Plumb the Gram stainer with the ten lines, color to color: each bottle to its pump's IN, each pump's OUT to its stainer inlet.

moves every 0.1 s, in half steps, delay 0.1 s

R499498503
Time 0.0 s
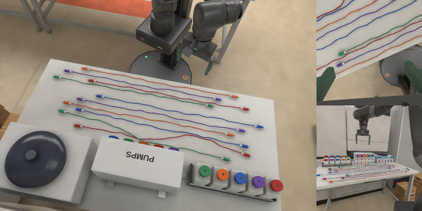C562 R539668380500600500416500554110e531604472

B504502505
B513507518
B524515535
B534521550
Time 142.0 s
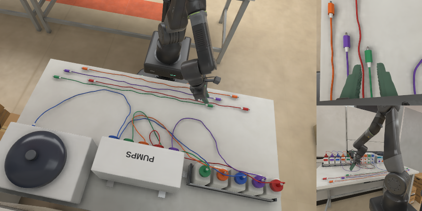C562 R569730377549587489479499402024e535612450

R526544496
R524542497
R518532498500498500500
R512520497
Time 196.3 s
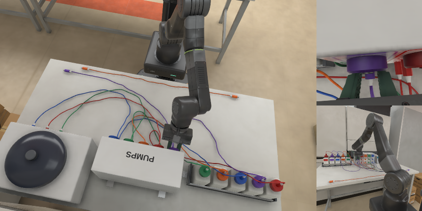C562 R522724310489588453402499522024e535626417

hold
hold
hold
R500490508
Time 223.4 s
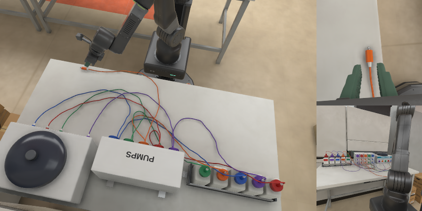C562 R420729430451587510520500598024e504614455

R480536504
R477544505
R477542505500502500500
R482534504
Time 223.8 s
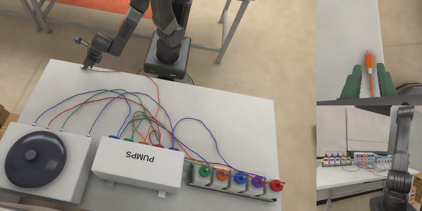C562 R415738431452587511522500598024e495618450

R488522503
R494512501
hold
hold
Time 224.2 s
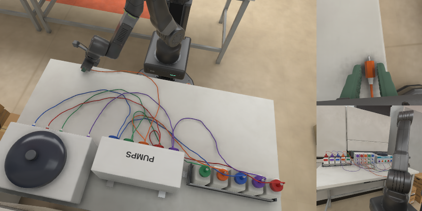C562 R412742431452587511522500598024e491619449

hold
R502498502500500502476
hold
hold
hold
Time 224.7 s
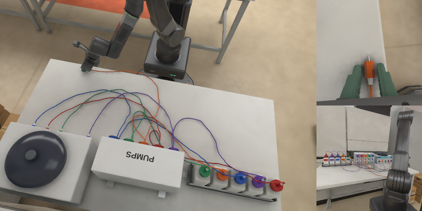C562 R413742432451586512522500598024e491619449

hold
hold
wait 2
R502488500
R502474498500498500500
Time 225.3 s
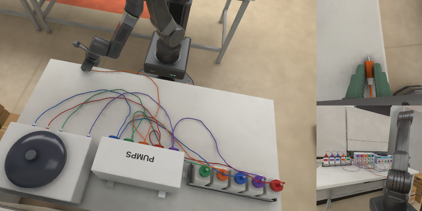C562 R412741432451586511522500598014e491619449

R502456489500494500500
R503442475500488500500
R503432450500476500500
R504430425500464500500
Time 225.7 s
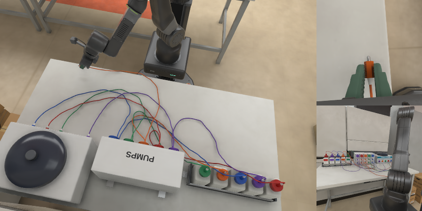C562 R413730425450586506512500599014e500616452

R505436403500452500500
R507446388500444500500
R508460379500442500500
R509476375500440500500
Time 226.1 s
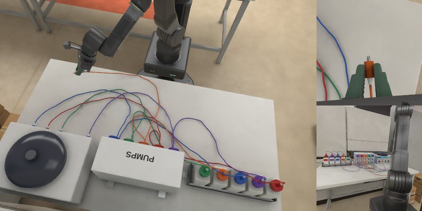C562 R414718402452586487473499596014e504615451

R509492369500440498500
R511500366500440498500
R511506366498440500500
R511510368498438500500
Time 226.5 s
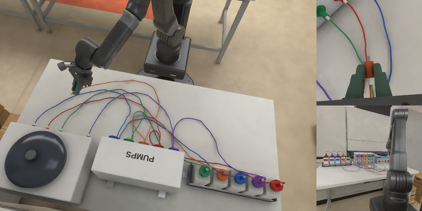C562 R416718372463587467433500574014e500619441

R511518377500440500500
R510526389500442500500
R507538412498446500500
R504548436498452500500
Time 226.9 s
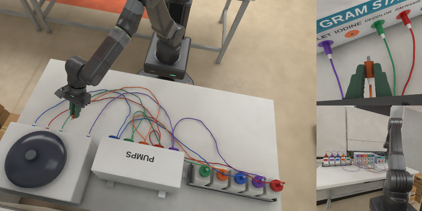C562 R418724348480587454408500539014e491627428

R500548457500464500500
R498542472500478500500
R498526484500490500500
R500512492
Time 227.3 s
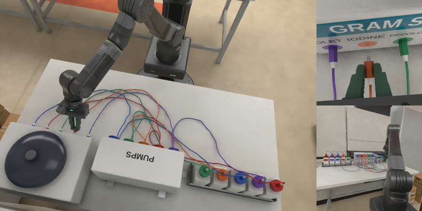C562 R417733340490587451402500521014e485634421

R502504498
hold
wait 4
R501496504
hold
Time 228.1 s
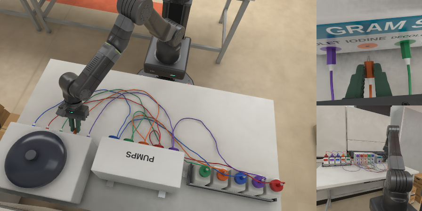C562 R417733340490587452402500521014e485635420

hold
hold
R502498489498498500500
R499498480
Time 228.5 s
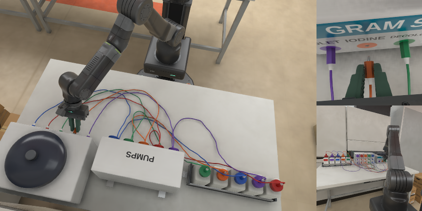C562 R417733339490587451402500520014e484635420

R499498478
R498498482
R498498482
R498498482
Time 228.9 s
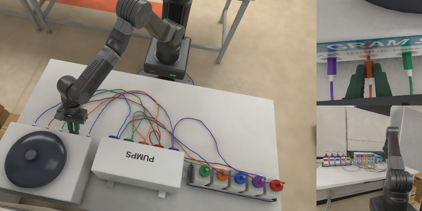C562 R416733335490587451402500520014e484637418

R498498480
R497498478
R498498484
hold
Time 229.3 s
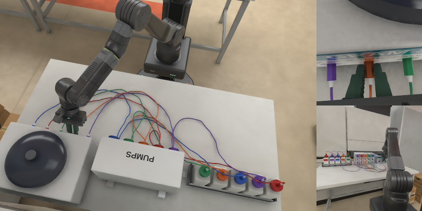C562 R416733333491587452402500520014e483639416

hold
R501498494498500500500
R502498500498500500510
R502498502
hold
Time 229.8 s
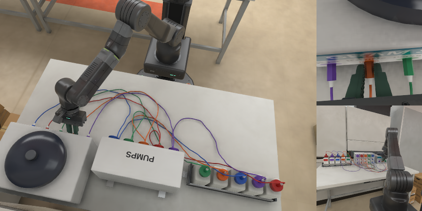C562 R416733333491587452402500520014e483639416

hold
R502498502500500500500
hold
hold
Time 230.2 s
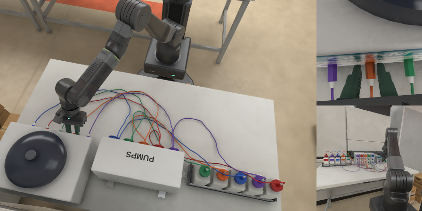C562 R416733333491587452402500520024e483639416

R502488508
R504478516
R509466529
R512454544500500500540
R517444566500498500540
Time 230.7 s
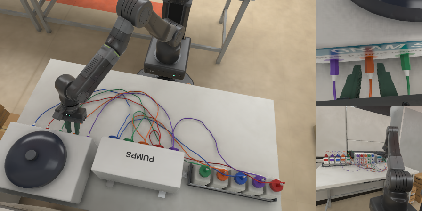C562 R416729336491587452402500520024e485636419

R521442583500498500540
R522444598500500500540
R523450601500500500540
R521460594502500500540
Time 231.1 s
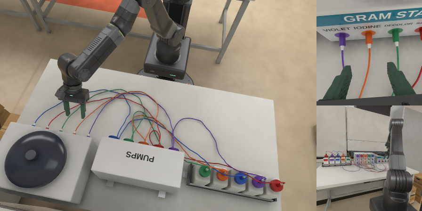C562 R421716356491587452402500520066e494622438

R520468580502500500534
R515478556
R508486537
R504494518
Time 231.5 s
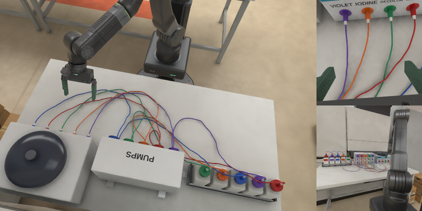C562 R424710371491587452402500520110e499617446

hold
hold
hold
hold
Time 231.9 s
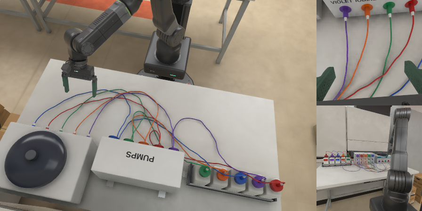C562 R424710373491587452402500519110e499617447

R502498502
hold
hold
hold
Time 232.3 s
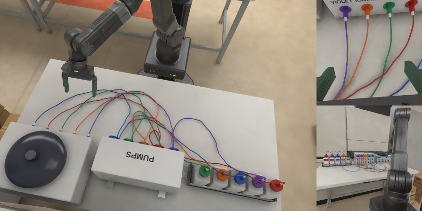C562 R424709373491587452402500519110e500617447

hold
hold
hold
hold
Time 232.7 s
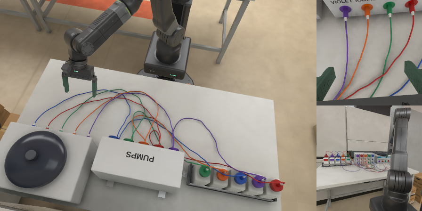C562 R424709373491587452402500519110e500617447

done
